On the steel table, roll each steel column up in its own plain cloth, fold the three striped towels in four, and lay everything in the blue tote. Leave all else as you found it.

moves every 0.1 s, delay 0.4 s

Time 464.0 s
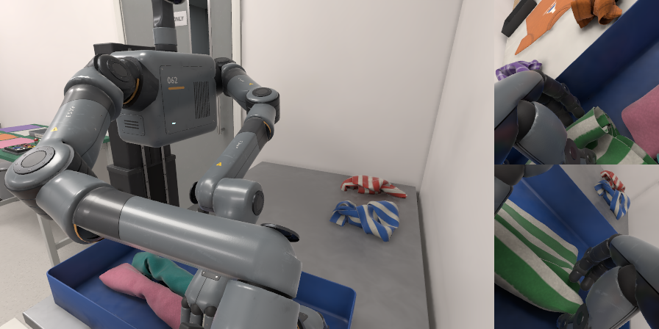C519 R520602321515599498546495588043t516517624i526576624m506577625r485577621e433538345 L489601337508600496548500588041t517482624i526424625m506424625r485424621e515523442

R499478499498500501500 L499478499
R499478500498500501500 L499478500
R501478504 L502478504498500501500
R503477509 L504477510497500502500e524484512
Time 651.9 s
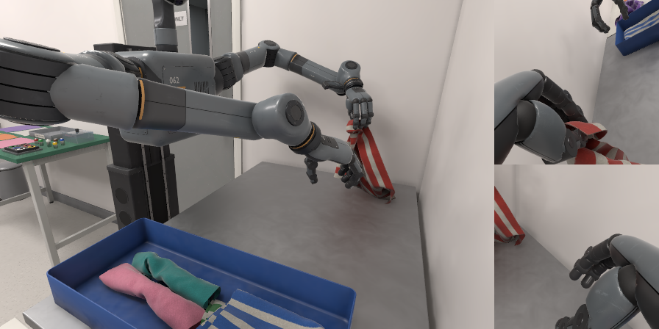C519 R550556394514589544599485499049t516514624i526579625m506580625r484580621e437503339 L596541481505598479498521598000t518457621i525441624m506442624r487447621e524482561

R499493490507508501500 L493470480497500502500
R500493492507508501500 L493472480496500502500
R500493494507507501500 L492474481496500501500
R500494495508507502500 L492477481496500501500
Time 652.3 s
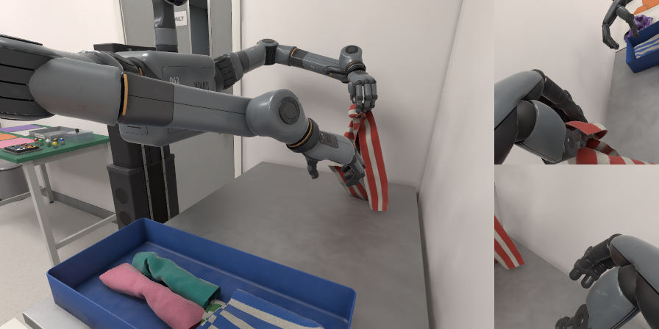C519 R550551390517584552598488487049t516514624i526579625m506580625r484580621e433501338 L593527473504596473498527596000t518457621i525441624m506442624r487447621e524480560

R500495496508507501500t500501500i500499500r500499500 L492479482497500501500
R501496497506506500500m500499500 L491481482497500501500
R502497498505504500500t500502500i500498500m500497500r500497500 L491482481
R502496499505503499500t501506500i500497500m500498500 L491484481498500500500
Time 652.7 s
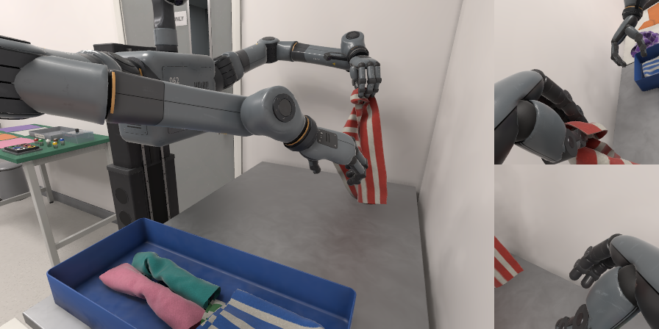C519 R550548386522578558596492474049t516514624i526579625m506580625r484580621e430501338 L590515464502595469497531595000t518457621i525441624m506442624r487447621e525478559

R502496500505504499500t500502500m500498500 L491484482
R502497501505504499500t500504500i500497500m500498500r500498500 L491485482498500500500
R502497502505503499500t500509498i500494499m500496499r500497500 L490485481
R503497502505503499500t500501500i500499500m500499500 L491487481498500500500e502492493
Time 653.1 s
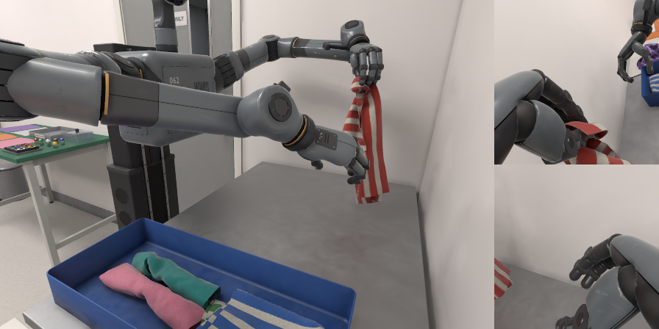C519 R550546385527571564594496465047t516515624i526578625m506578625r485579621e428502338 L586505455501594465497535594000t518457621i525441624m506442624r487447621e527476556

R504497502505504498500t501506499i500496499m500498499r500497500 L490487481
R503498502505504498500t500497500i500501500m500498500 L490489482498500499500
R503498503505503499500t500500501i500499500r500498500 L490491482
R504499506505503499500t500500501m500500501 L490492481498500500500
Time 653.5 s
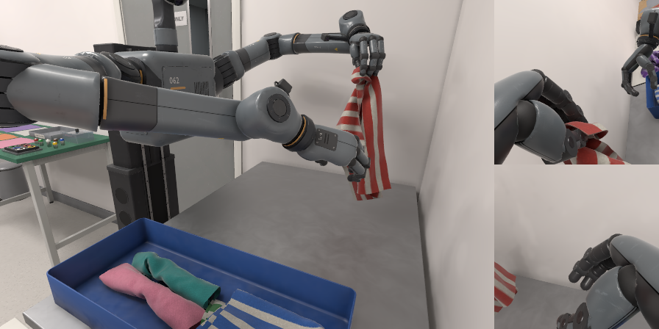C519 R552544386532566568592498460035t517522623i526573624m506575624r485576621e428504338 L582499446501593463497537593000t518457621i525441624m506442624r487447621e529474553

R505500506505503499500t500508499i500496500m500499500 L491493483
R503500503t500500499i500499500 L494496489499500500500
R501500501501501500500t500498500m500498500
Ri500502500
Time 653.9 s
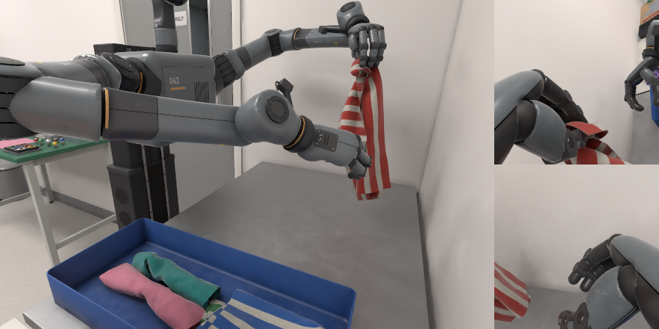C519 R553543387536561571590499456035t517522623i526573624m506574624r485573621e428508338 L579495439501592461497539592000t518457621i525441624m506442624r487447621e530472551

hold
hold
hold
hold
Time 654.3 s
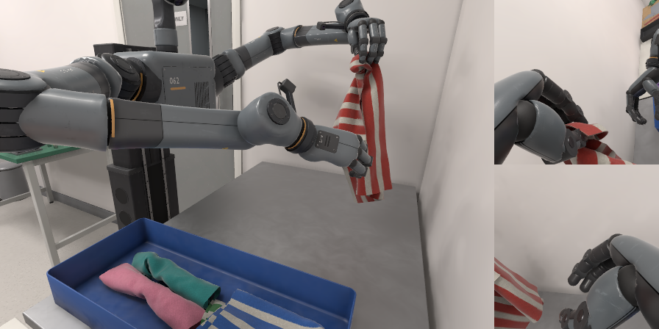C519 R554543388538558572588500453032t517523623i526571624m506572624r485573621e428511338 L576493434501591460497540591000t518457621i525441624m506442624r487447621e531471549

hold
hold
hold
hold
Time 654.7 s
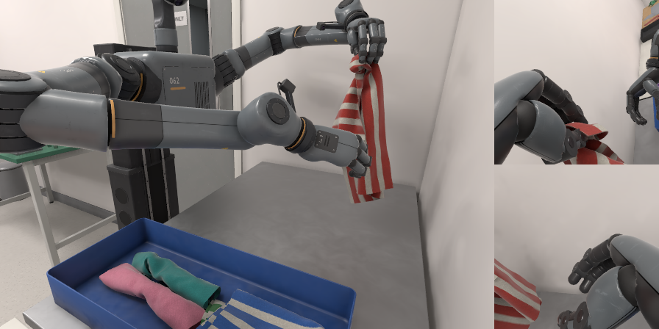C519 R554543388538558572588500453034t517522624i526572624m506572625r485573621e428511338 L576493434501591459497541591000t518457621i525441624m506442624r487447621e531471549

hold
hold
hold
B498500500
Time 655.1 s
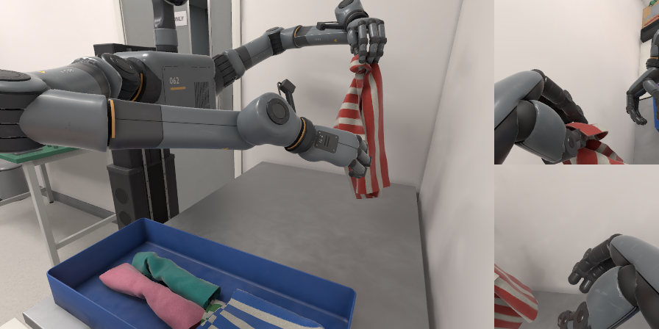C519 R554543388538558572588500453034t517522624i526572624m506572625r485573621e428511338 L576493434501591459497541591000t518457621i525441624m506442624r487447621e531471549

B491500500
B480500500
R497498501 B468500500
B457500500
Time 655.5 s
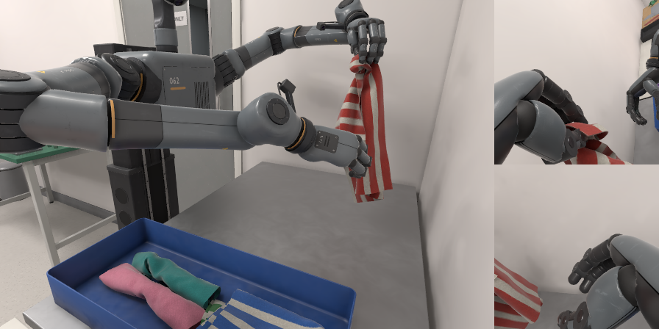C519 R554543388538558572588500453034t517522624i526572624m506572625r485573621e428511339 L576493434501591459497541591000t518457621i525441624m506442624r487447621e531471549

B449500501
B443500501
B438500501
B434500501
